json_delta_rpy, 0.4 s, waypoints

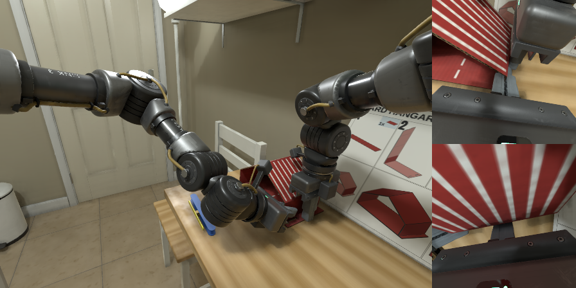R 618 -85 15, 1 0 -100, 91 -41 0, 0. L 588 -49 30, 82 -36 -45, -41 -91 -2, 2. Camera 139 -163 374, 74 56 -37, 61 -79 1

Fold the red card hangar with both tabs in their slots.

{"right": {"position": {"x": -0.6, "y": -1.1, "z": -11.0}, "rotation": {"roll": -0.2, "pitch": 0.5, "yaw": 0.1}}, "left": {"position": {"x": -2.2, "y": -9.3, "z": -4.2}, "grip": 0.00}}
